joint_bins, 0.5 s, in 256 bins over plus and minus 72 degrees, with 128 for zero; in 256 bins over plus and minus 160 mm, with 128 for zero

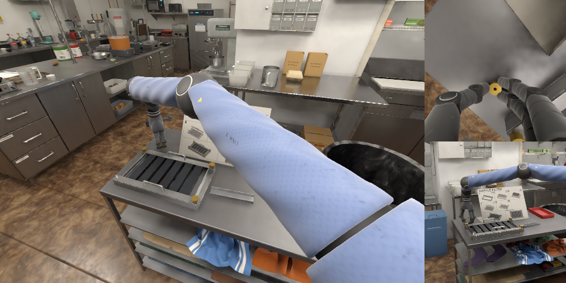R joints 97 -16 -135 31 -68 43 -53, 1006 143 25, 0 0 -100, -96 -27 0, 14, tips 0 -22 176, 15 14 178, -15 14 178. Torso joints 652. Head -9 35. Camera 146 -14 633, 80 -12 -58, -15 -99 0

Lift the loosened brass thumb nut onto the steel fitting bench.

128 128 128 128 128 128 128 34 128 120 130 128 135 130 128 135 130 128 128 128
